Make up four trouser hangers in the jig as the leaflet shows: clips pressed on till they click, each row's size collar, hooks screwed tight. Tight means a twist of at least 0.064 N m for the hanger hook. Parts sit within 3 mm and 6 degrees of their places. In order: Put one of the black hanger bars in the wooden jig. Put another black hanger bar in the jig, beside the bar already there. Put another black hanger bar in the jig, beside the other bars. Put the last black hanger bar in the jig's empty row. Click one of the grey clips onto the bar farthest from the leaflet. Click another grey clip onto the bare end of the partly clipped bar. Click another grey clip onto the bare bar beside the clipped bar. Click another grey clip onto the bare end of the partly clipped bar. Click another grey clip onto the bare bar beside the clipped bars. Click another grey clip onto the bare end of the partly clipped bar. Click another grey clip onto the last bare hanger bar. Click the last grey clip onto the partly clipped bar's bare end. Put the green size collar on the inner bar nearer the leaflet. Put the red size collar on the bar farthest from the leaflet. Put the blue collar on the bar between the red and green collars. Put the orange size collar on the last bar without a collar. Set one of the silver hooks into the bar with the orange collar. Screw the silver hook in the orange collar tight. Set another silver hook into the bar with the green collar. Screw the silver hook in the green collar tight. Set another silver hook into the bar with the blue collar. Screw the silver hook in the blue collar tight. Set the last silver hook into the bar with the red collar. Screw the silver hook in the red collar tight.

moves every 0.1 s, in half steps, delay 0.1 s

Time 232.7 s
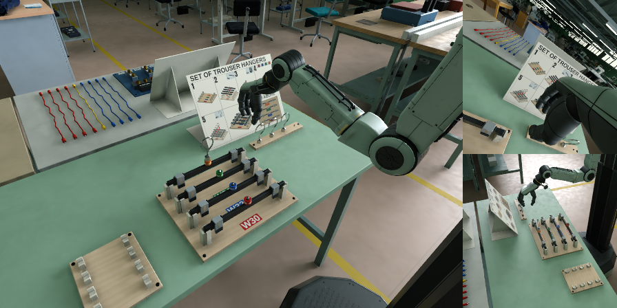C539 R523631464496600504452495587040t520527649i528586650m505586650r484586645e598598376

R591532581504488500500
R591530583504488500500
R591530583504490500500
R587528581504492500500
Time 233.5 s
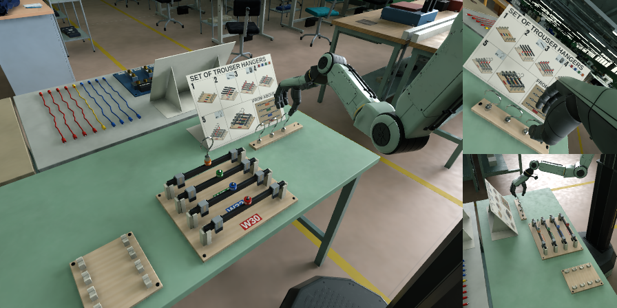C539 R560643498494600505440492580040t520527649i527586650m505586650r484586645e604596389

hold
hold
hold
R500500500
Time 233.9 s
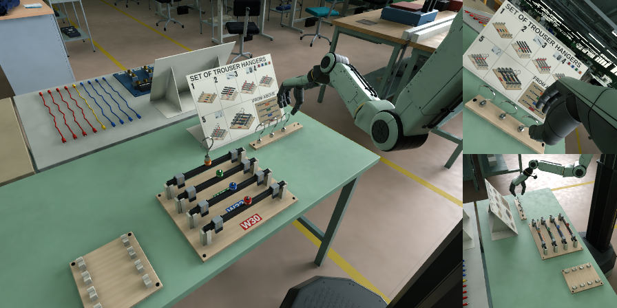C539 R562644500494600506440492580040t520527649i528586650m505586650r484586645e604595391

hold
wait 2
R496522504t500503500i500497500m500496500r500497500
R494546508t500505500i500495500m500495500r500495500
R494572506m500495500
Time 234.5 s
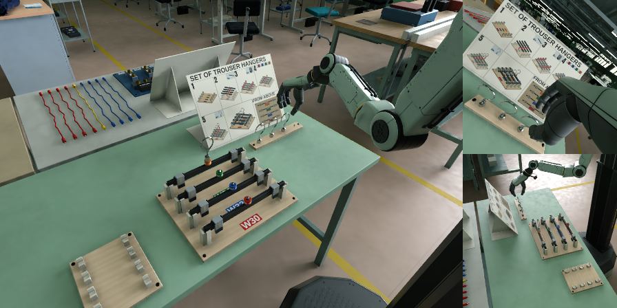C539 R561646500495600507440491580039t520527649i527585650m505585650r484586645e604595391

R498588504t500504500i500495500m500495500r500495500
R500580500502500500500t500504500i500495500m500495500r500495500
R500558498t500504500i500495500m500495500r500495500
R500540498t500504500i500495500m500495500r500495500
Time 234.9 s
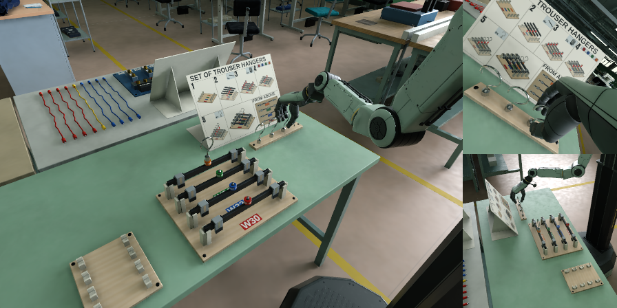C539 R561663501495600506440492579027t520533649i527579650m505578650r484579645e603595394

R500526500t500504500i500495500m500495500r500495500
R500512500t500504500i500495500m500495500r500495500
Rt499504500i500495500m500495500r500495500
Rt499505500i500495500m500495500r500495500
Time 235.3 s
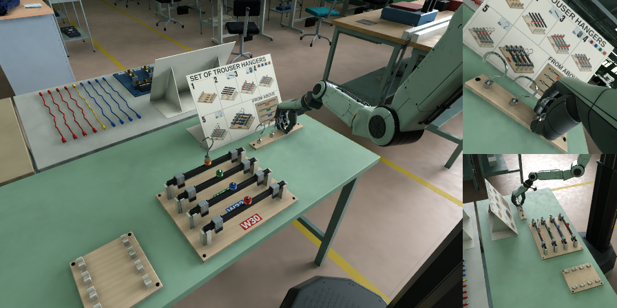C539 R561669501495600507440491579016t520537649i527573650m505572650r484573645e603594395

Rt500505500i500494500m500495500r500495500
Rt500506500i500496500m500495500r500495500
Rt500501500i500499500m500497500r500495500
Rt501507498i499496498m500499499r500495500
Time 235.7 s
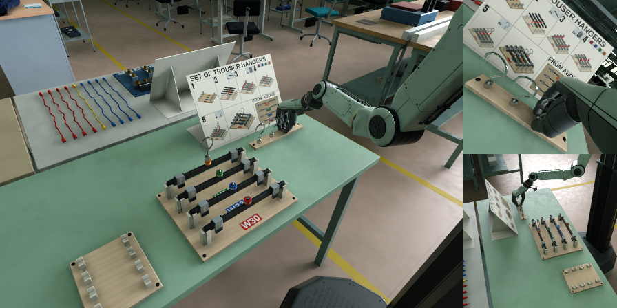C539 R561669501495600507440491579009t519540650i528569651m505567650r484567645e603594394

Rt501512496i499493497m500498498
Rt501516495i499491497m500497498
hold
R500500500t502513496m501496498
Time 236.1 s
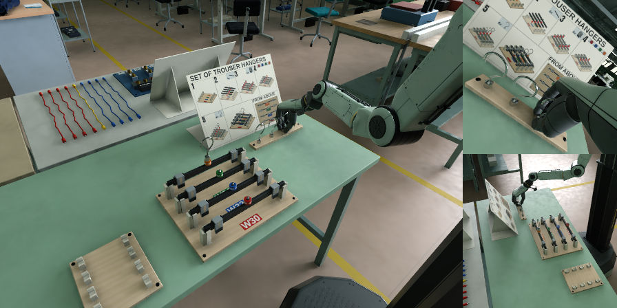C539 R561669501495600507440491579007t519542649i527568650m505567650r484562645e603594394

hold
hold
R500478500
R500450498
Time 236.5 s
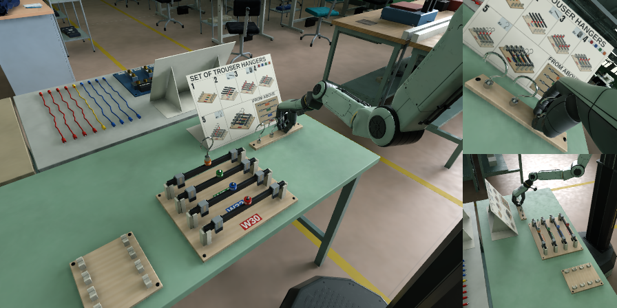C539 R561669501495600507440491579007t519542649i527568651m505567650r484562645e603595394

R496418496
R490396488
R481386475
R473388463
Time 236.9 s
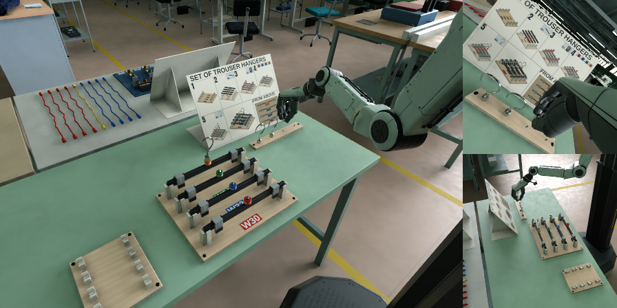C539 R560652500495600507440491580007t519542649i527568651m505567650r484562645e604596391

R464396451
R456406436
R447418426
R441430418
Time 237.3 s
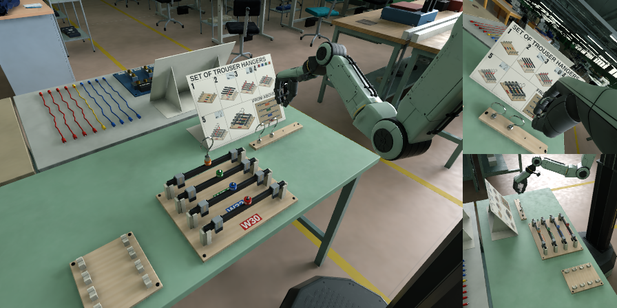C539 R552629489495600508440491580007t519542649i527568651m505567650r484562645e603597384

R437442412
R433454408
R431466403
R430476399
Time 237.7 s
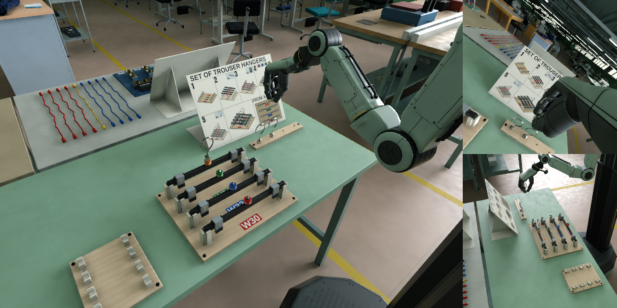C539 R537615467495600508440491580007t519542649i527568651m505567650r484562645e602599375

R430484399
R430494399
R429506403
R431518405
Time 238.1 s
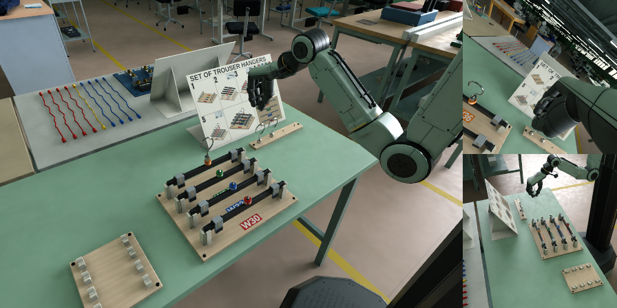C539 R523612448495600508440491580007t519542649i527568651m505567650r484562645e603599370

R433530406
R435540406
R439556412
R445572422
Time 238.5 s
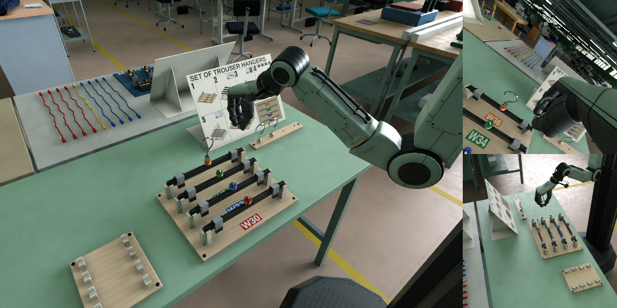C539 R508618427495600508440491580007t519542649i527568651m505567650r484562645e603599366

R458586442
R473590461
R489572480
R498548494
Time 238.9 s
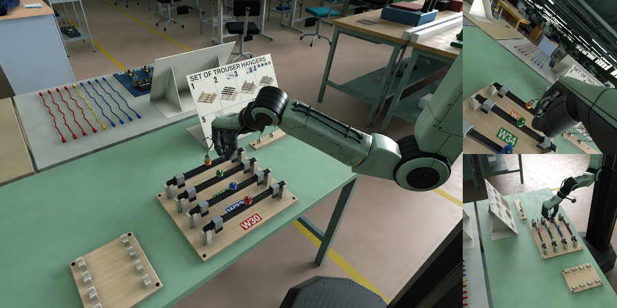C539 R498638412495600507440491580007t519542649i527568651m505567650r484562645e605599365

R500524500
hold
hold
hold
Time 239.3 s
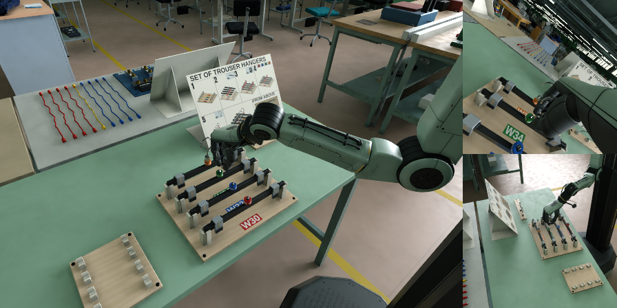C539 R498643412495600507440491580007t519542649i527568651m505567650r484562645e605599365

hold
R490504506500508500500
R480510509500514500500
R482514507500512500500
R490516504500508500500
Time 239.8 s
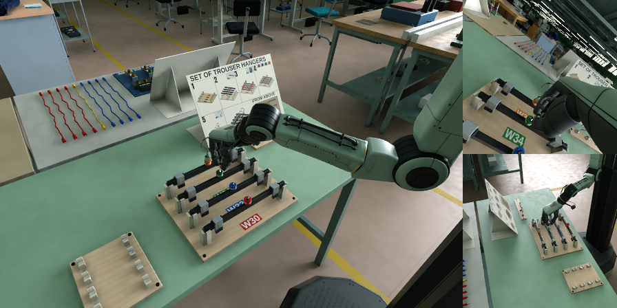C539 R495644413495600507445491583007t519542649i527568651m505567650r484562645e601599365

R496512502500504500500
R502510500500502500500
R502510500
R500508500
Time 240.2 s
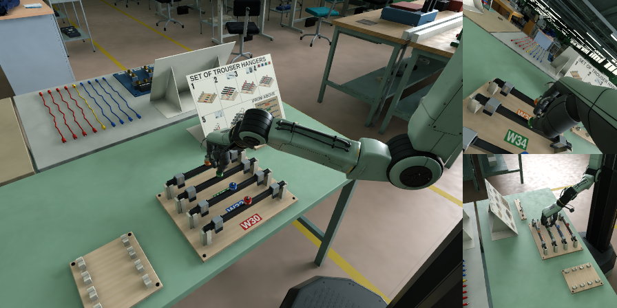C539 R495647414495600507448491585007t519542649i527568651m505567650r484562645e600599366

R500504500
R500502500
hold
hold
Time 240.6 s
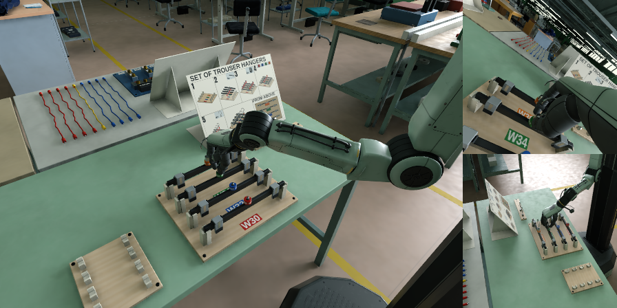C539 R495648414495600507448491585007t519542649i527568651m505567650r484562645e600599366

R500500500500528500500
R498500500500556500500t501512496i500490496
R494500500500566500500
R496500500500564498500
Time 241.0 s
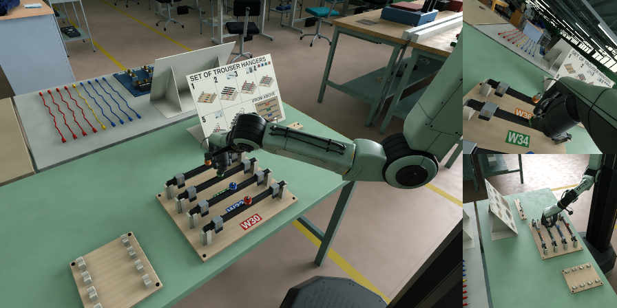C539 R495648414497600508473491596007t518542649i528567650m505567650r484562645e592598366

R498498500500540498500i499493497
hold
hold
Rt504512497
